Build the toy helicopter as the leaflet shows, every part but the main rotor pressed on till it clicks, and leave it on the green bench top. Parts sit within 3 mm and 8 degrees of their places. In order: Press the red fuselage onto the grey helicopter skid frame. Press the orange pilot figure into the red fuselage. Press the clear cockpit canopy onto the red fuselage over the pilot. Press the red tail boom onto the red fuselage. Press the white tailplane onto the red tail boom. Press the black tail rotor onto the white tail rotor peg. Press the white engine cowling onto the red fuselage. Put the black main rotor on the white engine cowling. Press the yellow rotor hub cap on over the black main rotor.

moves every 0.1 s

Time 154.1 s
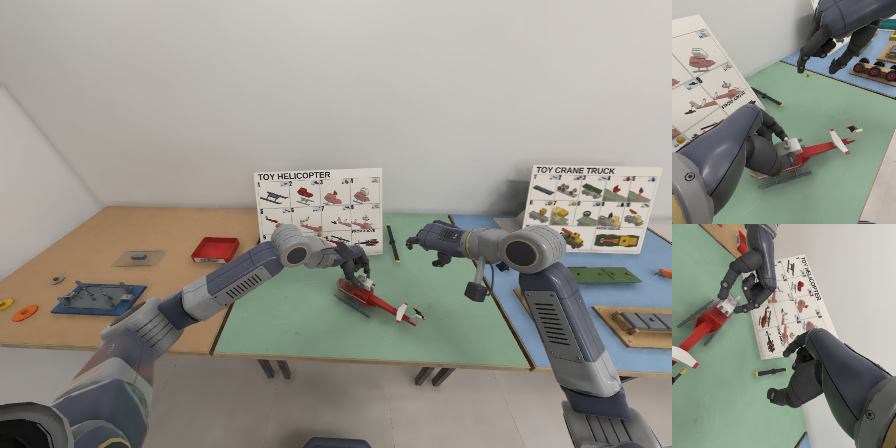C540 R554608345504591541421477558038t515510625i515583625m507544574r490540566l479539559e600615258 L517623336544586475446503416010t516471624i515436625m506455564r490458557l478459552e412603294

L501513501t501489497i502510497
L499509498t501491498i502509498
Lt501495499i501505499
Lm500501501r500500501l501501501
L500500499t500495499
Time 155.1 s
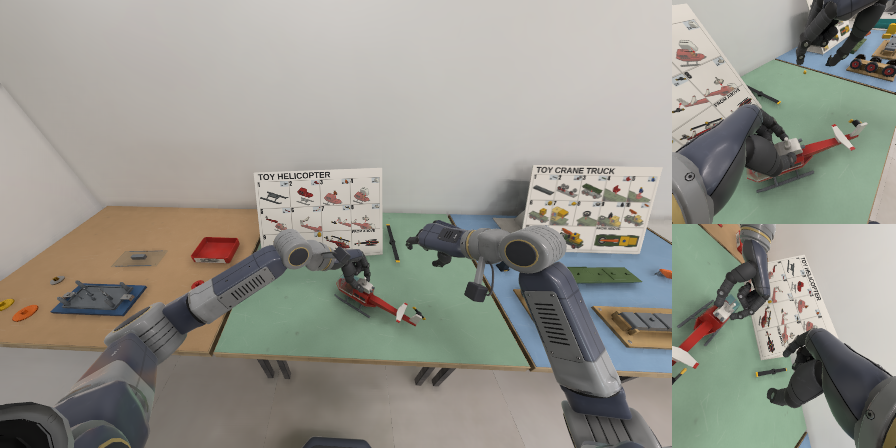C540 R554608345504591541421477557038t515510625i515583625m507544574r490540566l479539559e600615258 L517628337544586474444503417010t516471624i516436625m507456565r490457557l478459552e413606292

L499502499
L500502499
L500503499
L500503499
L499503499
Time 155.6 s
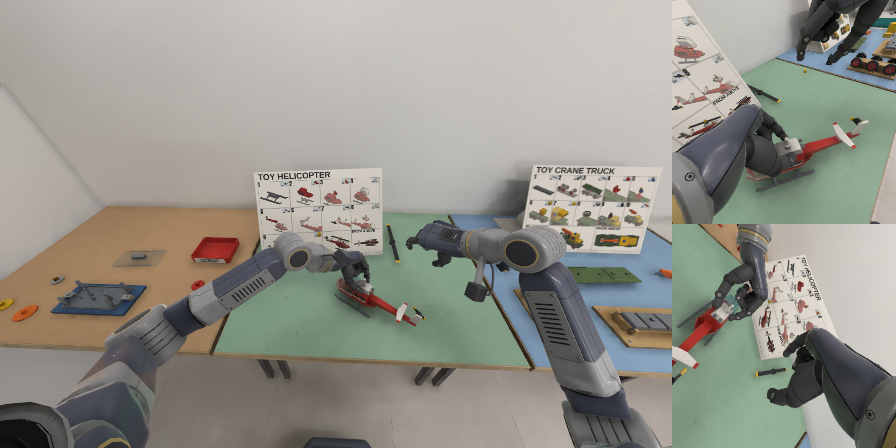C540 R554608345504591541421477557038t515510625i515583625m507544574r490540566l479539559e600615258 L517629337544586474444504417010t516471624i516436625m507456565r490457557l478459552e413607291

L499504499t501494498r500501501l500500501
L500505499t501492498i501507498m500499500r500501500
L500505499t500491498i501509498m500499499r500500499l500500499e499500500
L500505499t500489497i501510497e499499500
L500504499t500488497i501511497m500500499r500499499
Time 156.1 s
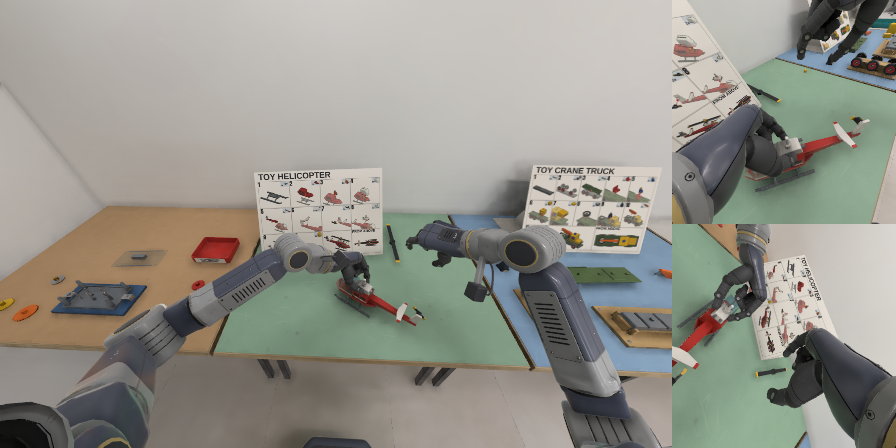C540 R554608345504591541421477557038t515510625i515583625m507544574r490540566l479539559e601615258 L517630338545585474444504417010t517471624i516436625m507455564r490458557l478459551e413607291

L500501499t500487496i502512496m500500499
L499498499l500499500
L500496499
L500495499i501512496
Lt500492498i500508498r500500499
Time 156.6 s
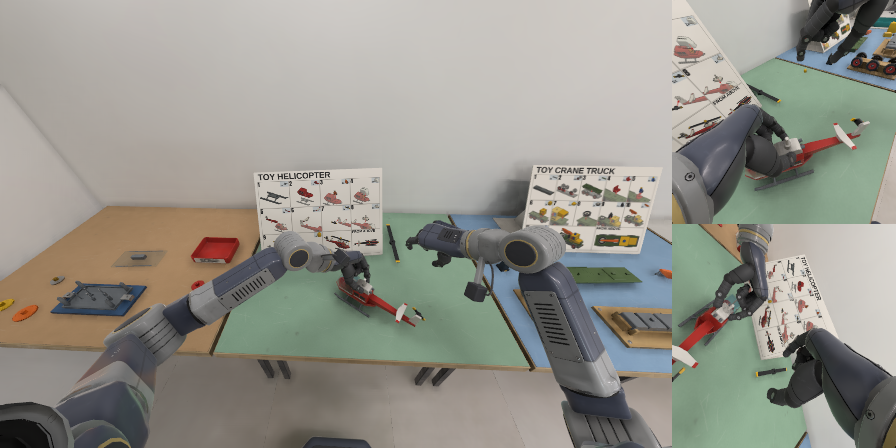C540 R554608345504591541421477558038t515510625i515583625m507544574r490540566l479539559e600615258 L517629337544586474444503417010t516470624i516436625m507455563r490457556l478458551e413606291

Lt500496499i500505499
L499498499t500495499m500500501r500500501l501501501
hold
Lm500500502
hold
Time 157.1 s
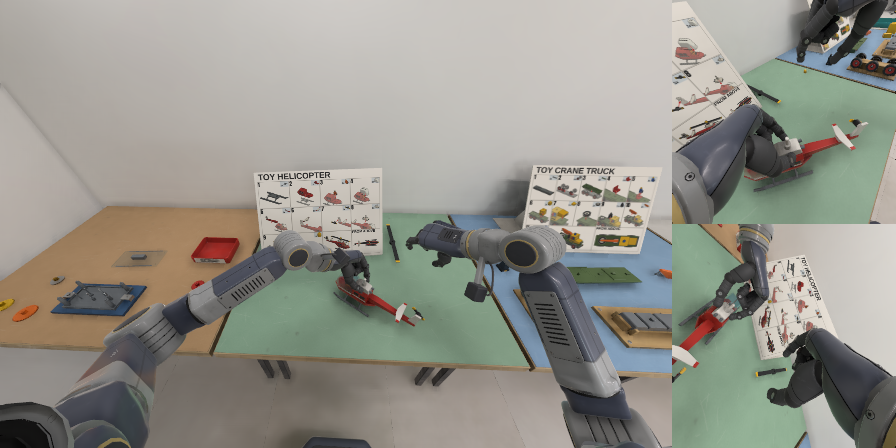C540 R554608345504591541421477557038t515510625i515583625m507544574r490540566l479539559e600615258 L517629337544586474444503417011t516471624i515436625m507455564r490457557l478459552e412606292

hold
hold
hold
hold
hold
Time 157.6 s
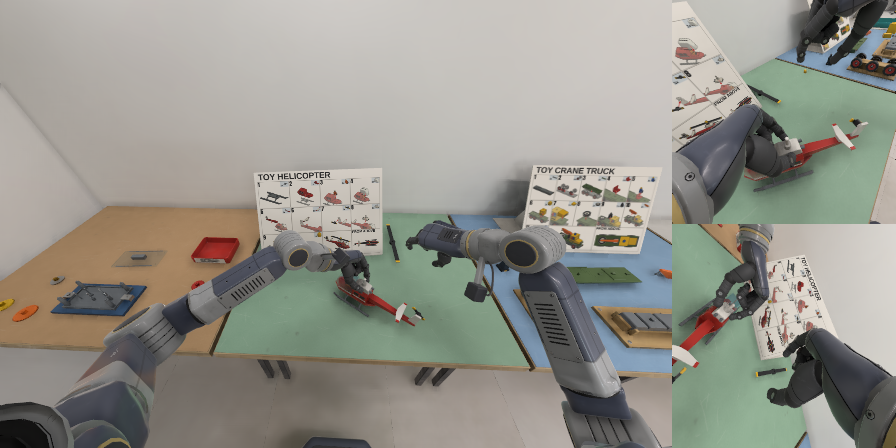C540 R554608345504591541421477557038t515510625i515583625m507544574r490540566l479539559e600615258 L517629337544586474444503417011t516471624i515436625m507455565r490457557l479459552e412606292

L500501499
L500503499
hold
hold
hold
Rt500507500i500495501 Lt500497499i500503499
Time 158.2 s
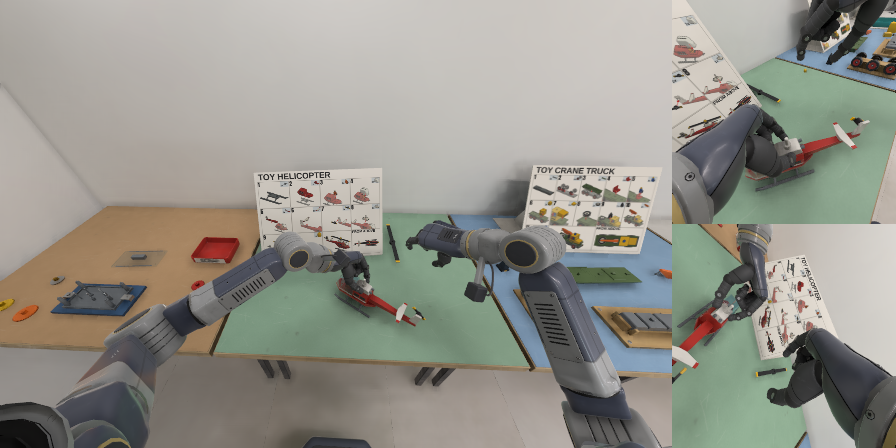C540 R554608345504591541421477557038t515510625i515583625m507544574r490540566l479539559e600615258 L517630337544586474444503417011t516471624i515436625m507455565r490457557l479459552e413606291

Rt500509500 Lt501500500i500501500
Rt500504499i500495500 Lt500502500i500498500
Rt500503500i500495500 Lt500503500i500497500
Rt500503499i500495499 Lt500504500i500496500
Rt501516497i502483497m500500498r500500498l500500498 Lt500506500i500493500m500500502r500500502l500501502
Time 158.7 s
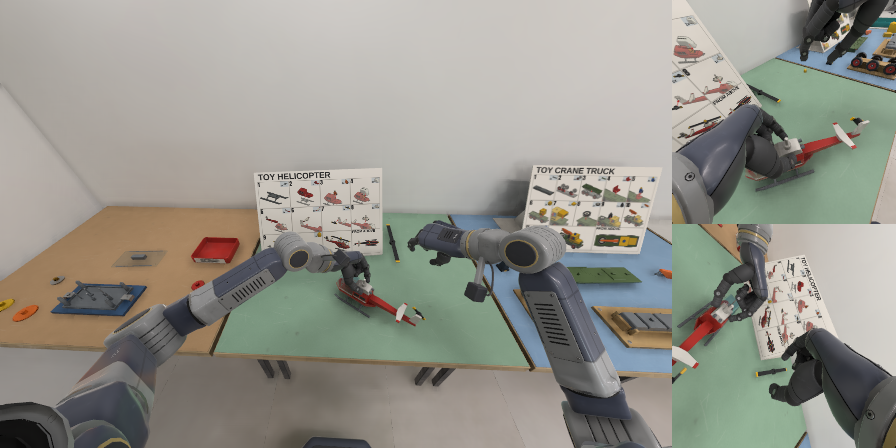C540 R554608345504591541421477557026t515518624i515575625m507544574r490540566l479539559e600615258 L517630337544586474444503417016t516474624i515432625m507455565r490457557l479459552e413606291

Rt500503499i500496499m499500500r500501500l500499500 Lt500505500m500499503r500502504
Rt500513497i501487497m500500498r500500498l500500499 Li500496500m500500506r500500504l500502505
Rt499493502i499508502m500500501r500500501l500500501 Lr500502506
Lt500501500m500501504l501501504
R500501502500502501500i499510502 L498494499m500501503
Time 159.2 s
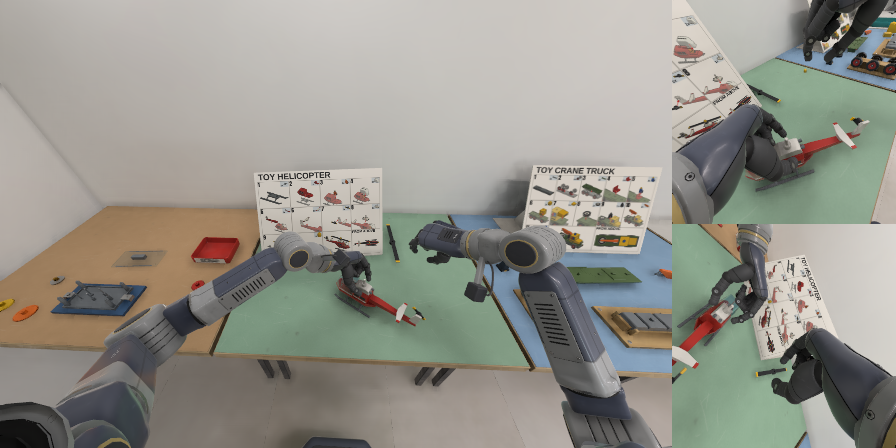C540 R554608345504591541421477557018t515523624i516570625m506544574r490540565l479539559e600615258 L517630337544586474444503417023t516479624i515427625m507455571r490460564l478461558e413606291

R500504507501506503500 L496484501r500500502
R499507512501510505500 L495477502m500501502l500500501
R499509515500513507500 L495475502e496487508
R500509516500515509500 L493478501e494488506
R500509515501516510500 L490483500e493492501
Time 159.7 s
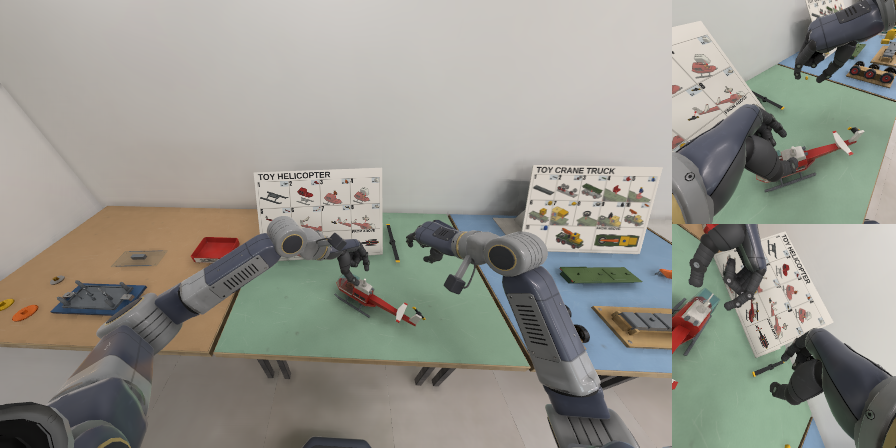C540 R554612352502591541437469572024t515520625i515574626m506544574r490540566l479539559e596620258 L514619338544586474444504417023t516480624i515426625m507457574r490460566l479461559e411601294

R500508514501516510500 L487488498e491496497
R499508513501515509500 L483492496e489498493
R500507512500515509500 L481495495
R500507512500515510500 L481497494
R500507511500515510500 L481498494500500501500
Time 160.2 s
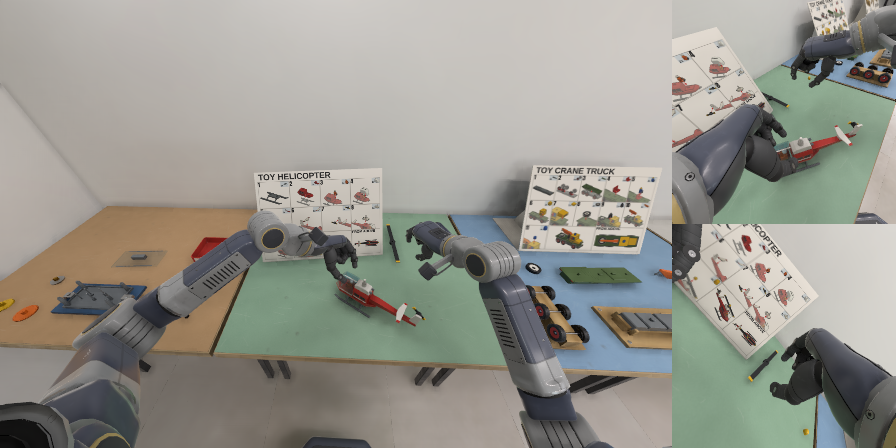C540 R554617360496591541468460586024t515520625i515574626m506544574r490540566l479539559e587625257 L505615337544586474444504417023t516480624i515426625m507457574r490460566l479461559e405601290

R500506511500515510500 L481499494
R500506511500515510500 L483499494
R500506511501516510500 L487498496
R500507510500515510500 L492498497
R501506510500515510500 L497499498
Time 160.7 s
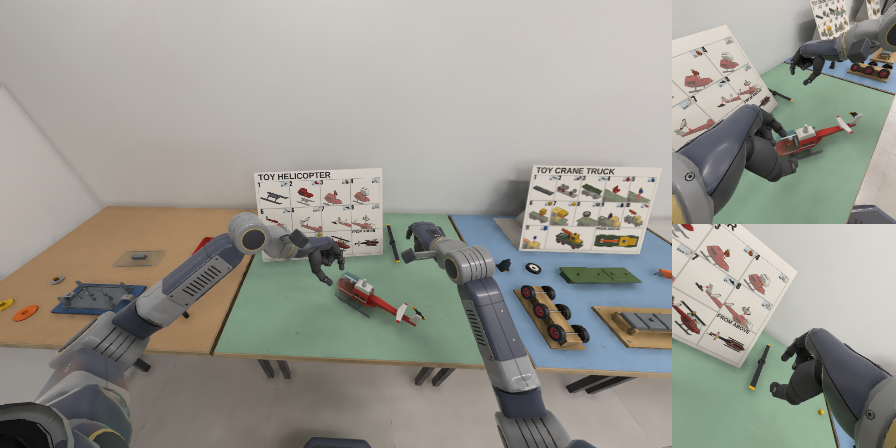C540 R554621366490590542502458591024t515520625i515574626m506544574r490540566l479539559e580629259 L497614335544586474444503417023t516480624i515426625m507457574r490460566l479461559e401602285

R501506510500515511500
R500506510501515511500
R500507510501515511500
R500507510500514511500e494500507
R501507510500514511500e496499509
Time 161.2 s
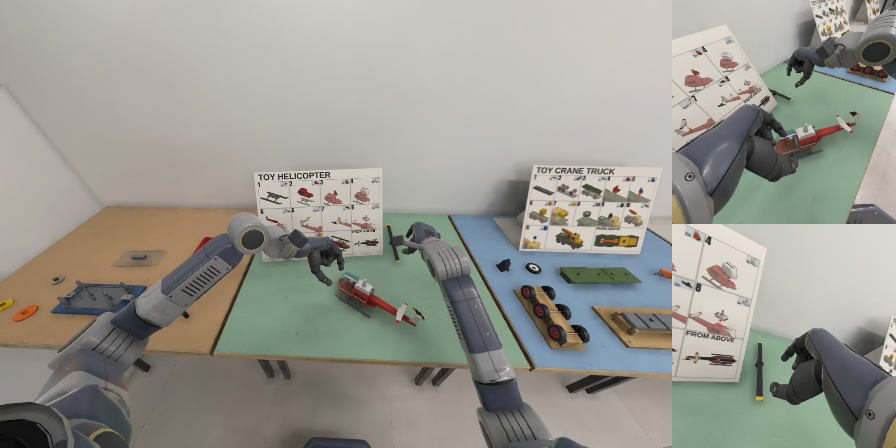C540 R554625373484587546535462585024t515520625i515574626m506544574r490540566l479539559e574630261 L497614335544586474444503417023t516480624i515426625m507457574r490460566l479461559e401602285

R501506511501514511500
R500507511501514512500
R500507511500514512500
R501508512500514512500
R501508513501514512500
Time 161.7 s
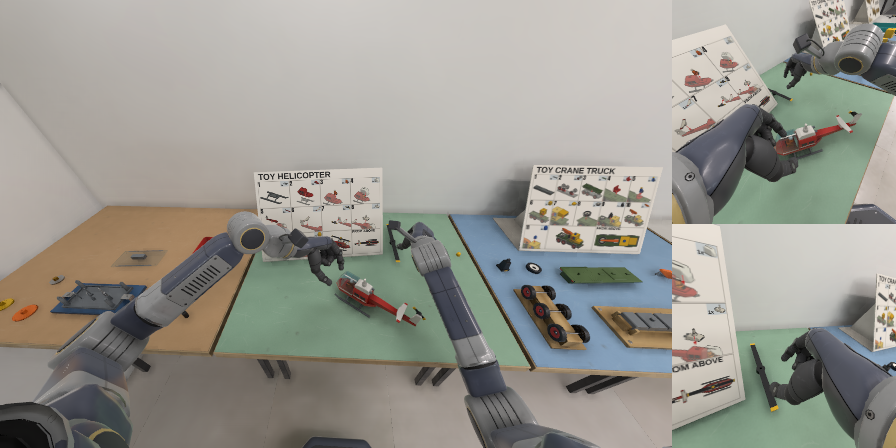C540 R554629380478583552564473572024t515520625i515574626m506544574r490540566l479539559e570629266 L497614335544586474444503417023t516480624i515426625m507457574r490460566l479461559e401601285

R500508513501513512500
R500509514501513512500
R501510516501513512500
R500511518501513512500
R500511517501512511500
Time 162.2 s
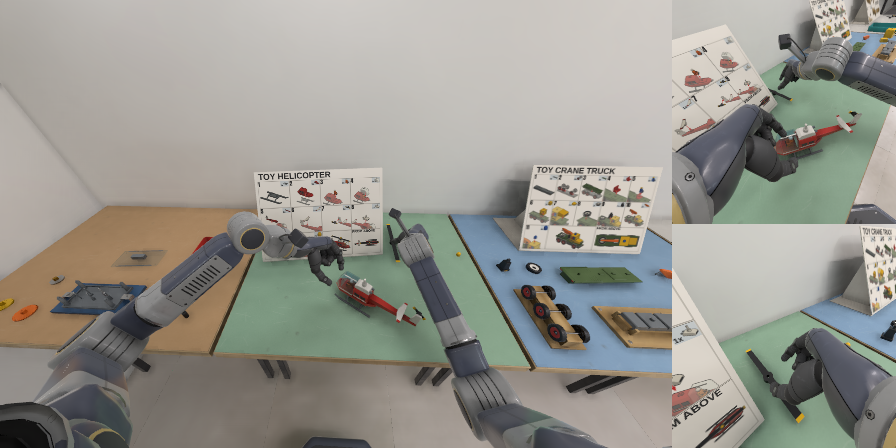C540 R554634389473576559585490552024t515520625i515574626m506544574r490540566l479539559e566626273 L497614335543586474444503417023t516480624i515426625m507457574r490460566l479461559e400601285

R500509514501509509500
R500506509501506506500
hold
R500499500
hold
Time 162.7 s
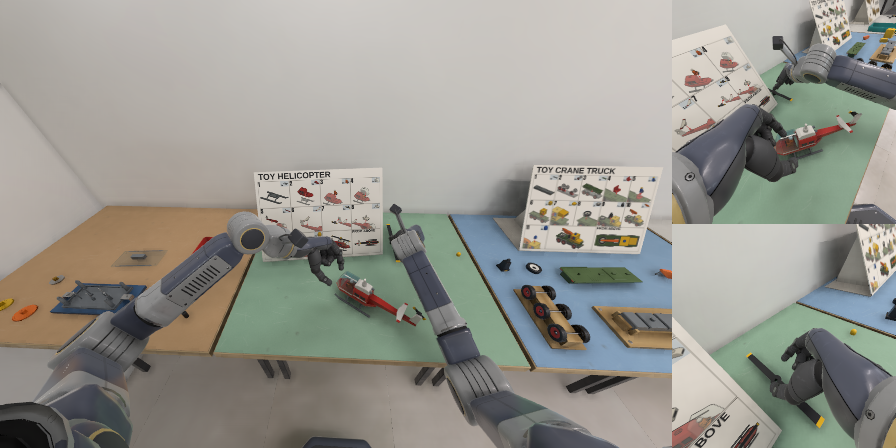C540 R554637394472573563590497544024t515520625i515574626m506544574r490540566l479539559e564624277 L497614335544586474444503417023t516480624i515426625m507457574r490460566l479461559e401601285

hold
R499508502
R497516505499499500500
R497518505
R498516505
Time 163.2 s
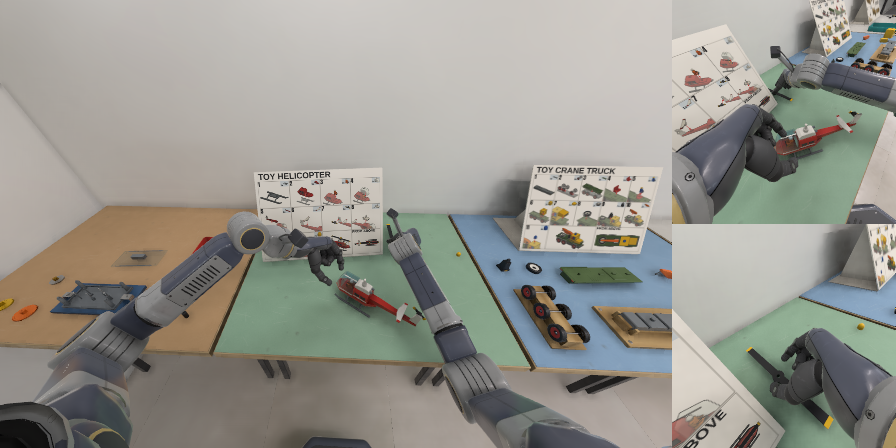C540 R553644396471573562589498545024t515520625i515574626m506544574r490540566l479539559e563624277 L497614335544586474444503417023t516480624i515426625m507457574r490460566l479461559e401601285

R498514503
R498510502
hold
R500501499
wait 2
Rt499507500i500494500
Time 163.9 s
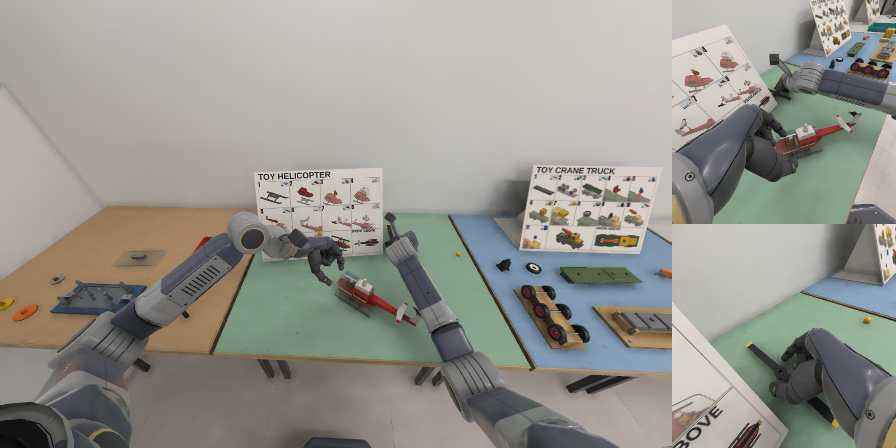C540 R552647397471573562589498545023t516520625i515574626m506544574r490540566l479539559e562624278 L497614335544586474444503417023t516480624i515426625m507457574r490460566l479461559e401602285

hold
Ri500494500
Rt498506500i500494500
Rt498505500i500494500
Rt498506500i500494500
